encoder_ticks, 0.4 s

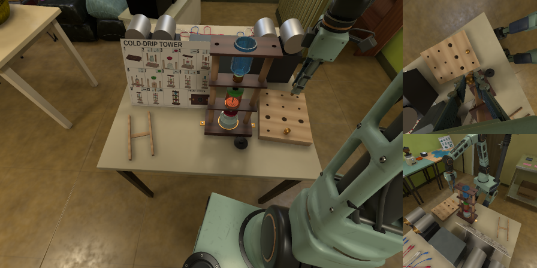R joints -6 15 -7 101 2 64 -90, 485 0 289, 0 0 -100, -100 2 0, 22. Torso joints 316. Base. Camera -16 156 696, 49 16 -86, 32 -95 0
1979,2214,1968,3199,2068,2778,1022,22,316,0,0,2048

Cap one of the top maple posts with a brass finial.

1959,2180,1977,3064,2060,2945,1094,0,316,0,0,2048
